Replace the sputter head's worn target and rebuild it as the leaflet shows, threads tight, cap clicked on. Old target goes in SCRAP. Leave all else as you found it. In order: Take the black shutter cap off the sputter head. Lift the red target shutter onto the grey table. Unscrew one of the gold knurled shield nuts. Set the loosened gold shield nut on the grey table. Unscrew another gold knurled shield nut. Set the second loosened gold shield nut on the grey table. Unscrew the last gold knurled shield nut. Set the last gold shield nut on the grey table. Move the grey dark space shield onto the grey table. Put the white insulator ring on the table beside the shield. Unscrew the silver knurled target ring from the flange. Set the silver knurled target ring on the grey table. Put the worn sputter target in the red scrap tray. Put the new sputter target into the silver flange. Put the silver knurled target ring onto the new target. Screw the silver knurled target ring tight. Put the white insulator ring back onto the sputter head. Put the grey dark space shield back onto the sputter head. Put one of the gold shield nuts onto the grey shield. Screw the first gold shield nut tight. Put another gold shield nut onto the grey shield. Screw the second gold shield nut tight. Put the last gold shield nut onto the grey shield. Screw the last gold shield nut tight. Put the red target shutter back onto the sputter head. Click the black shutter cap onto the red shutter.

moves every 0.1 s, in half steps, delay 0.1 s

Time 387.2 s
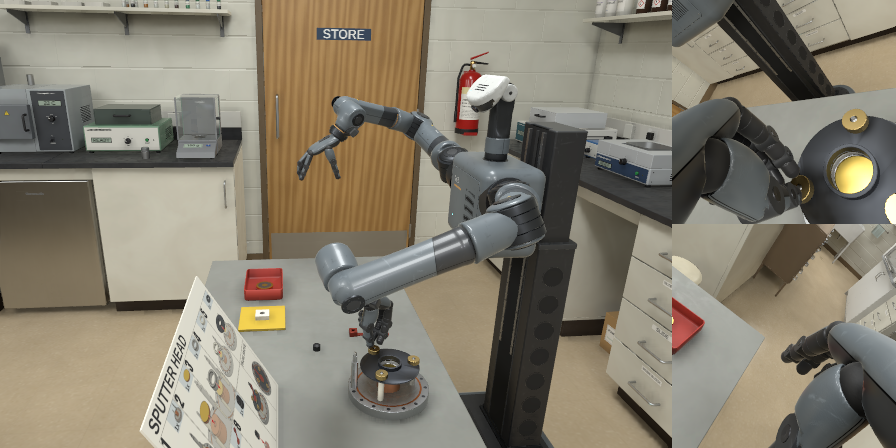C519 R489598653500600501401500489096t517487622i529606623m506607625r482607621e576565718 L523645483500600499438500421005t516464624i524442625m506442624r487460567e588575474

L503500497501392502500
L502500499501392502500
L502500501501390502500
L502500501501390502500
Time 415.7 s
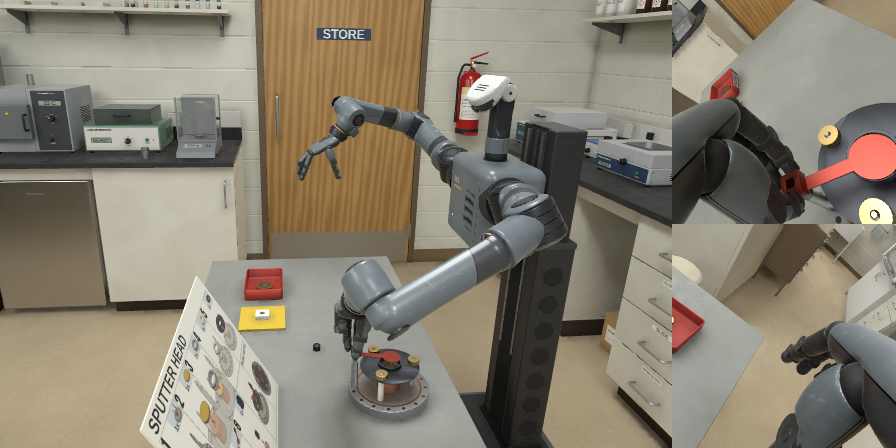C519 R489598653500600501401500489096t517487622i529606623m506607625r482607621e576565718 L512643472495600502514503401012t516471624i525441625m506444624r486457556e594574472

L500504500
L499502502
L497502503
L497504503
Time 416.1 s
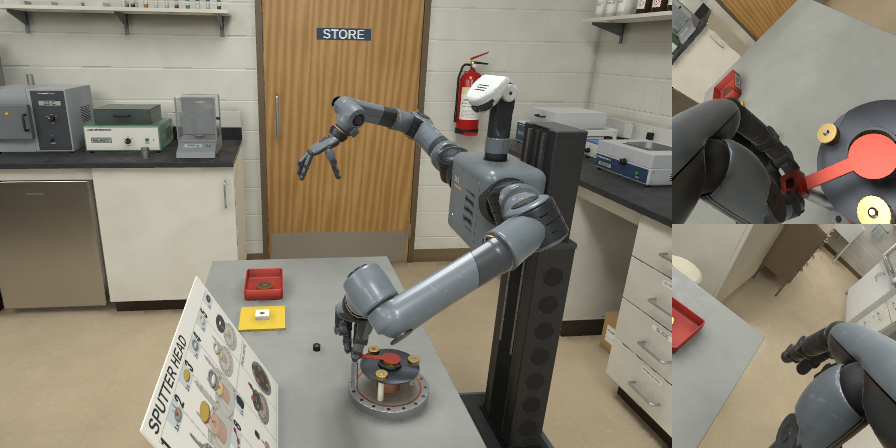C519 R489598653500600501401500489096t517487622i529606623m506607625r482607621e576565718 L512643472494600503514504401012t516471624i525441625m506445625r486457556e595575472

L497504503
L497504503497500497500
L498506501495500495500
L500506500495500495500
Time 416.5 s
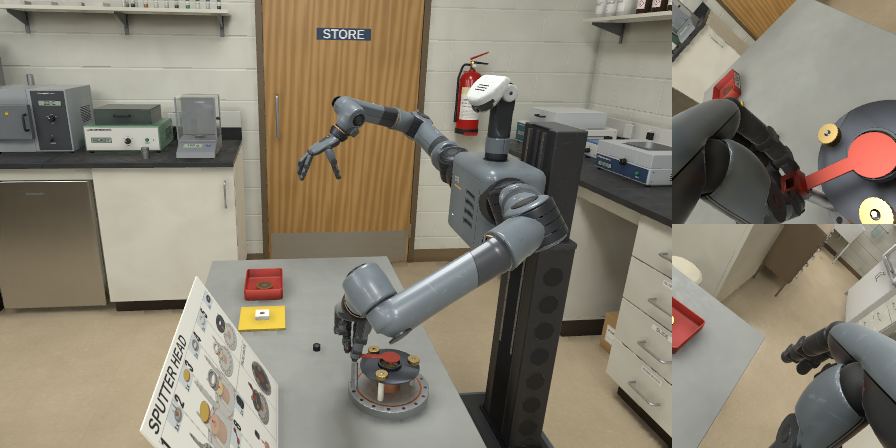C519 R489598653500600501401500489096t517487622i529606623m506607625r482607621e576565718 L512643473495600502514503401011t516471624i525441625m506445625r486457556e594575472

L500508500497500495500
hold
hold
L501502498
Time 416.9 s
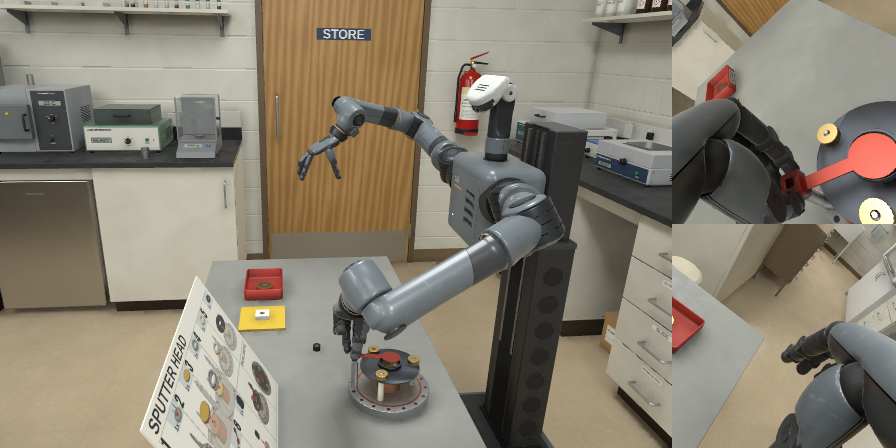C519 R489598653500600501401500489096t517487622i529606623m506607625r482607621e576565718 L512644473497600500514500401011t516471624i525441625m506445625r486457556e593575473

L500498500
L498492499499500498500
L498488501
L500492500501500502500
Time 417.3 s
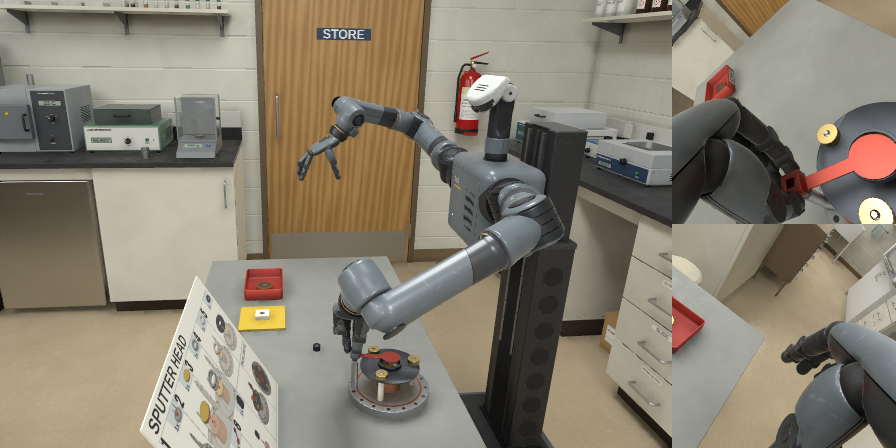C519 R489598653500600501401500489096t517487622i529606623m506607625r482607621e576565718 L512643472498600499514500401011t516471624i525441625m506445625r486457556e593574473

L503502497505500505500
L503506497507500506500
L503508497505500505500
hold
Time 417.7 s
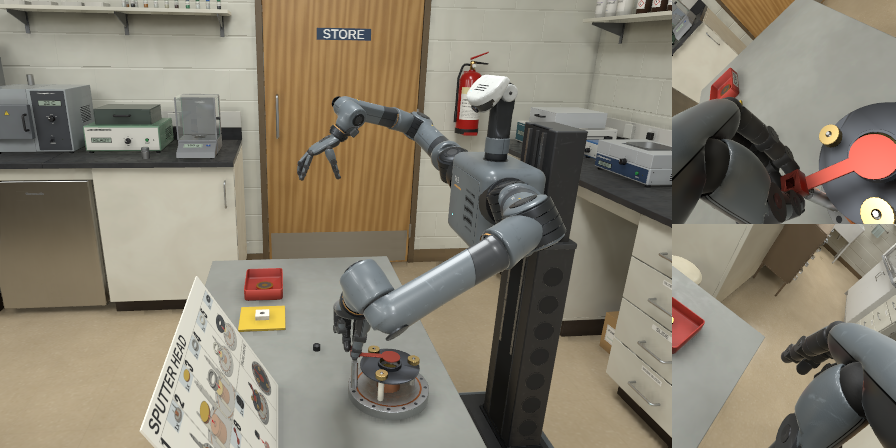C519 R489598653500600501401500489096t517487622i529606623m506607625r482607621e576565718 L512643472496600502514503401011t516471624i525441625m506445625r486457556e594575472

L500504500
L498504501
L497504503
L497504503
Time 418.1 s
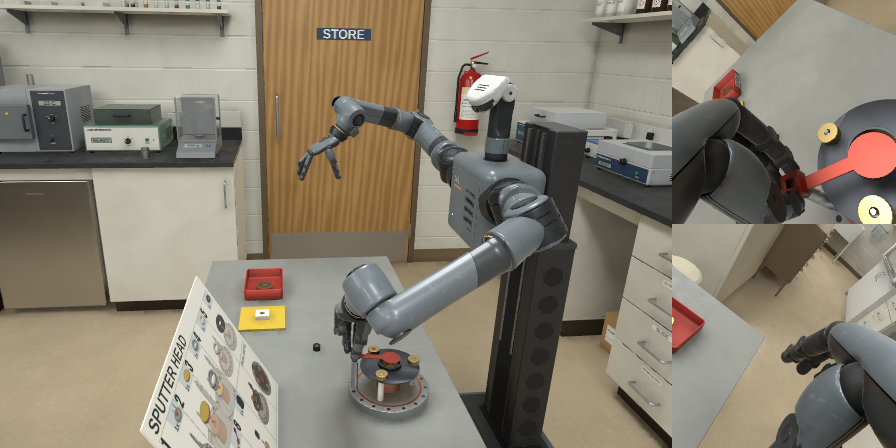C519 R489598653500600501401500489096t517487622i529606623m506607625r482607621e576565718 L512643472494600503514504401011t516471624i525441625m506445625r486457556e594575472

L495504505
L495506503497500497500
L497506503495500495500
L498508501495500495500
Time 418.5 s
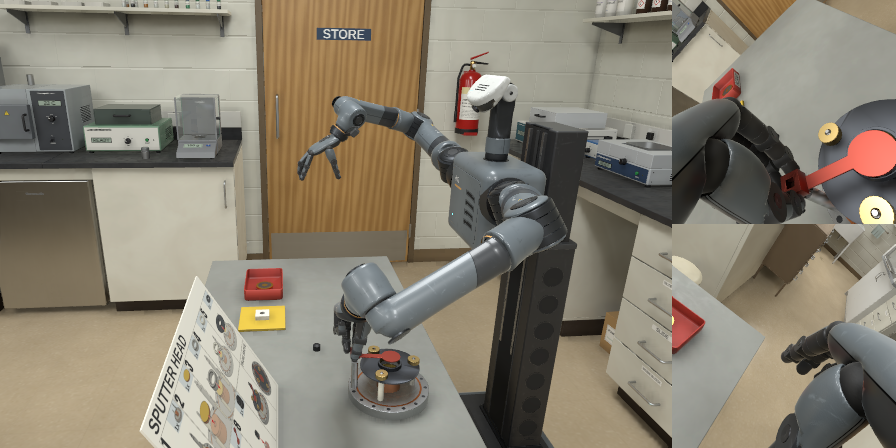C519 R489598653500600501401500489096t517487622i529606623m506607625r482607621e576565718 L512644472495600502514503401011t516471624i525441625m506445625r486457556e594575472

L499508502497500495500
L500508500
hold
hold
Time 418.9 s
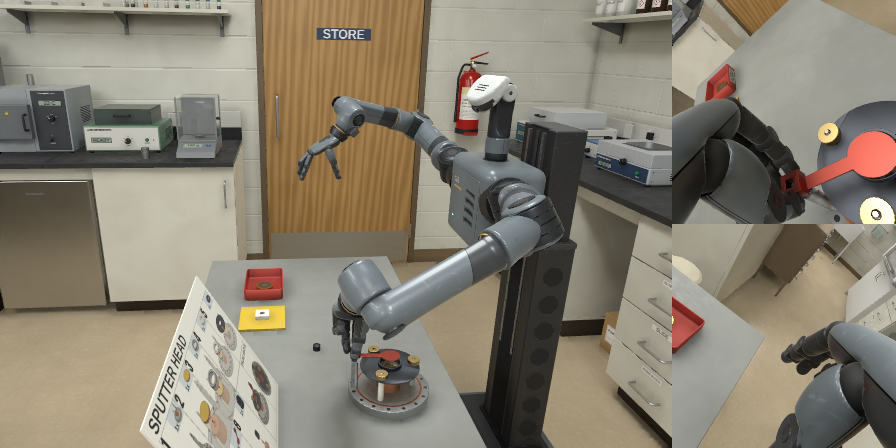C519 R489598653500600501401500489096t517487622i529606623m506607625r482607621e576565718 L512644472498600500514500401011t516471624i525441625m506445625r486457556e593575473

L500504500
L500502500
L500500500
L500498500
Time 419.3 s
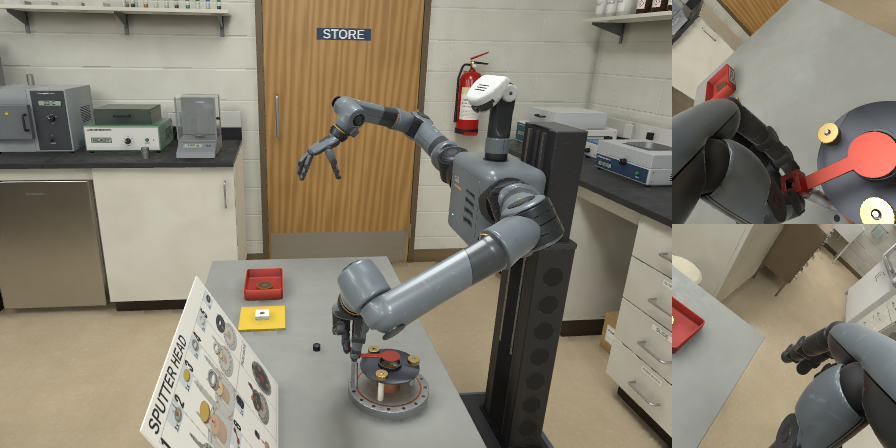C519 R489598653500600501401500489096t517487622i529606623m506607625r482607621e576565718 L512643472498600500514500401011t516471624i525441625m506445625r486457556e593575473

L500498500500494500500
L500498500501486502500
L500498500503482505500
L501498498501482504500
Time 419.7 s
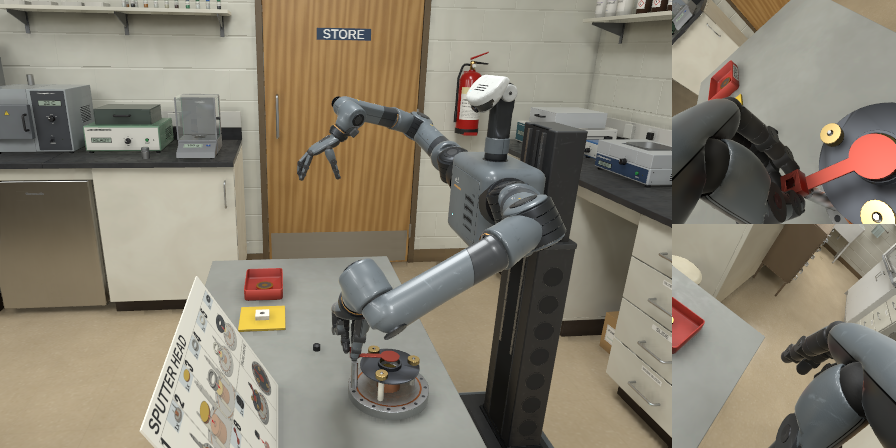C519 R489598653500600501401500489096t517487622i529606623m506607625r482607621e576565718 L511643472497600500521501402011t516471624i525441625m506445625r486457556e596574472

L501498498501488502500
hold
hold
hold
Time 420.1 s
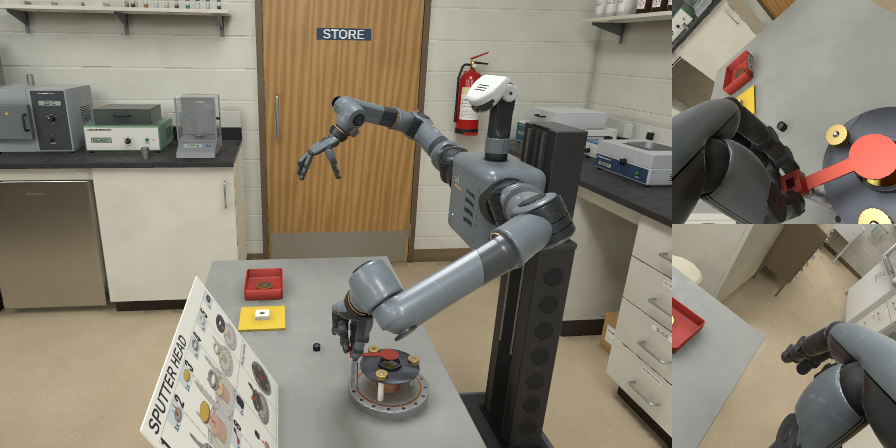C519 R489598653500600501401500489096t517487622i529606623m506607625r482607621e576565718 L512643472495600501528502404011t516471624i525441625m506445625r486457556e598573472

L502498499504500501500
L503496497510500503500
L503500497510500503500
L501506498
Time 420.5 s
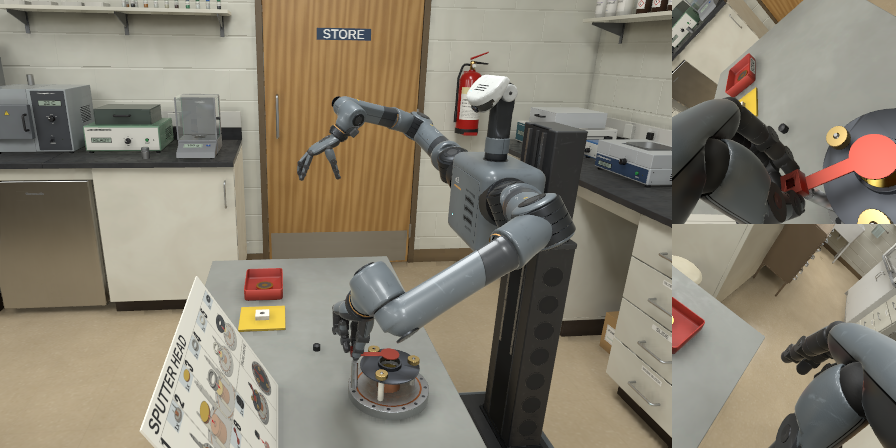C519 R489598653500600501401500489096t517487622i529606623m506607625r482607621e576565718 L512642472495600504528505404011t516471624i525441625m506445625r486457556e598574472

L501506498501500502500
L500504500
hold
L498504501
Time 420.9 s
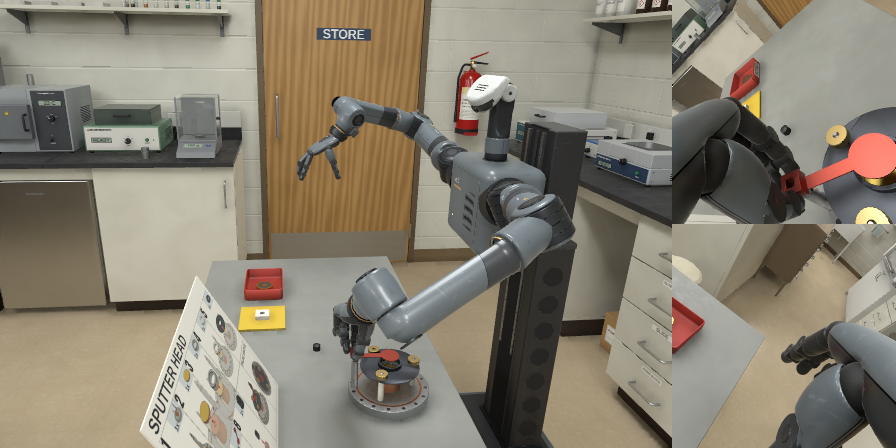C519 R489598653500600501401500489096t517487622i529606623m506607625r482607621e576565718 L512643472493600506528508404011t516471624i525441625m506445625r486457556e598574472

L495504503
L497504503499500498500
L497504503497500495500
L499506502497500495500
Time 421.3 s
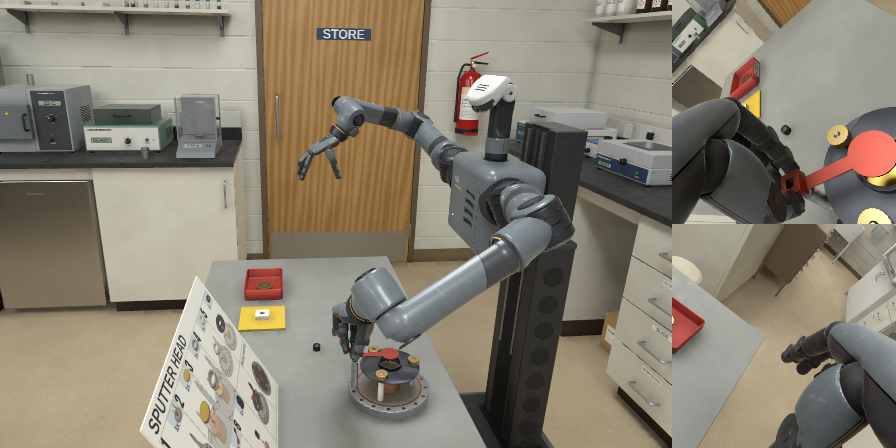C519 R489598653500600501401500489096t517487622i529606623m506607625r482607621e576565718 L512644472494600506528508404011t516471624i525441625m506445625r486457556e597574472

L500506500497500495500
L500508500497500495500
L500508500497500497500
hold
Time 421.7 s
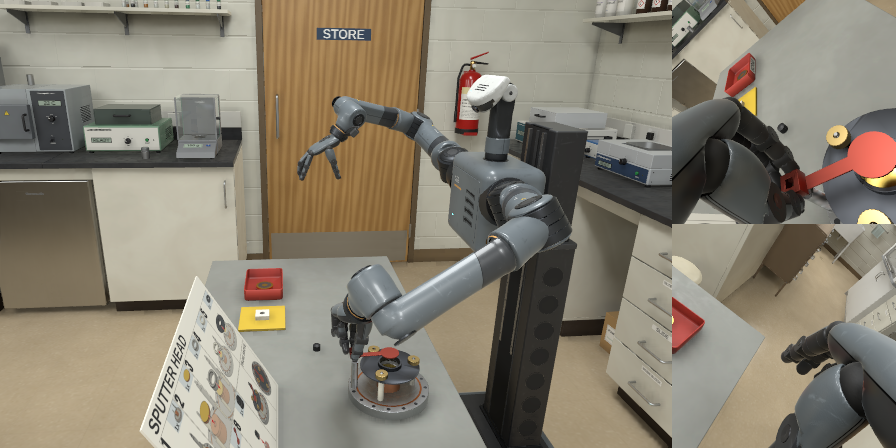C519 R489598653500600501401500489096t517487622i529606623m506607625r482607621e576565718 L511644472497600504528504404011t516471624i525441625m506445625r486457556e596575472

hold
L501504498
L501502498
L500500500
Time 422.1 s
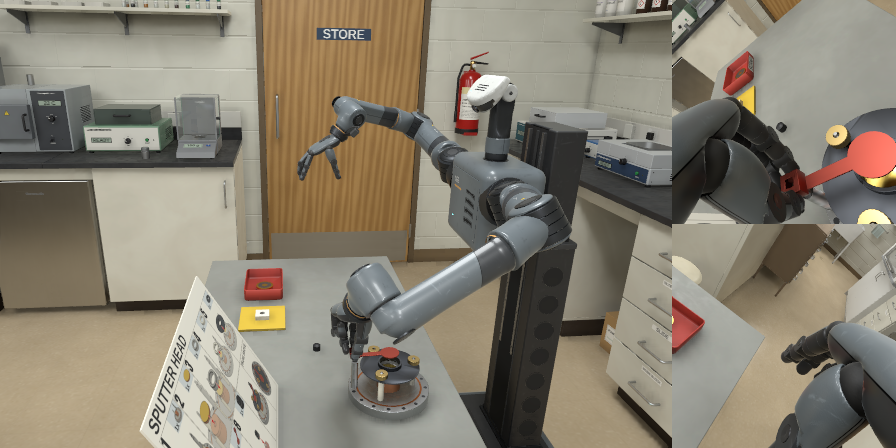C519 R489598653500600501401500489096t517487622i529606623m506607625r482607621e576565718 L511644472497600503528503404011t516471624i525441625m506445625r486457556e596574472

L502498501
hold
hold
L500500500
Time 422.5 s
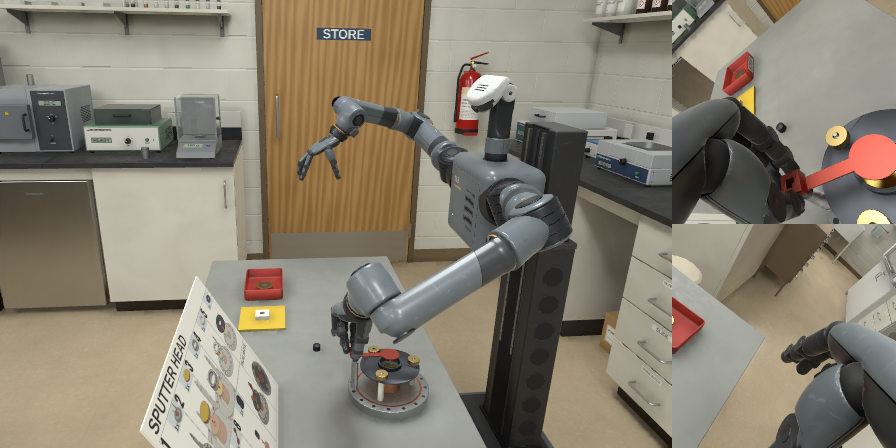C519 R489598653500600501401500489096t517487622i529606623m506607625r482607621e576565718 L512643472498600503528503404011t516471624i525441625m506445625r486457556e596574472

hold
hold
hold
L502500499
hold
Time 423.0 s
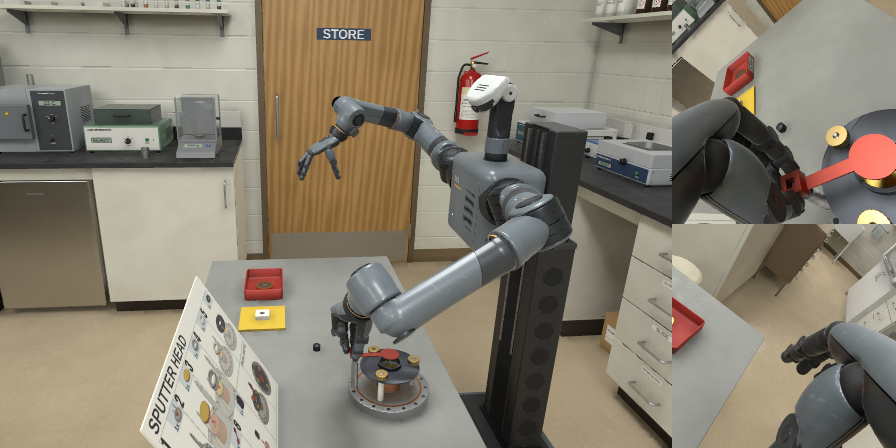C519 R489598653500600501401500489096t517487622i529606623m506607625r482607621e576565718 L512643472498600503528503404011t516471624i525441625m506445625r486457556e596574472

hold
L500502500
hold
L500502500
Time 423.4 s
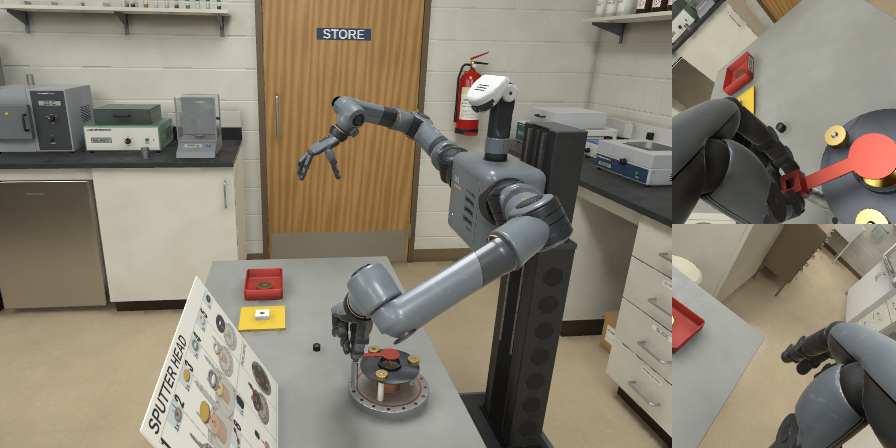C519 R489598653500600501401500489096t517487622i529606623m506607625r482607621e576565718 L512644472497600503528503404011t516471624i525441625m506445625r486457556e597574472

hold
hold
L499504502
hold
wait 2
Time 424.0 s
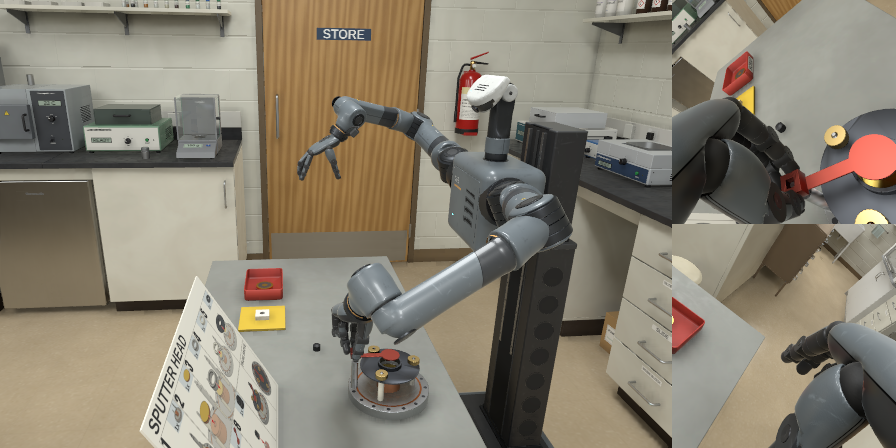C519 R489598653500600501401500489096t517487622i529606623m506607625r482607621e576565718 L512644472498600503528503404011t516471624i525441625m506445625r486457556e596574472

L500500500
hold
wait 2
L498504499499500498500
L498506499
